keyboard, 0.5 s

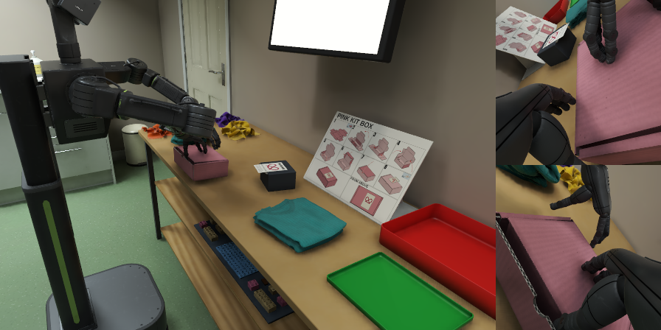R -231 535 1348, 0 100 0, 60 0 80, 76, tips 15 8 106, 16 94 102, 2 100 101, -11 90 101, -23 84 88. L -191 548 1495, 1 100 -1, -81 1 59, 81, tips 13 19 99, 18 -95 101, 3 -95 102, -10 -96 99, -23 -90 84. Base. Camera 1379, 0 40 92, 100 0 0

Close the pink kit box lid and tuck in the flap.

R> a1 f4 i6 l5 x20 thumb 0 -1 1 L> a65 r38 s26 k3 e8 l3 thumb 0 -1 0 index 0 0 -1 middle 0 2 2 ring 0 3 1 little 0 1 1
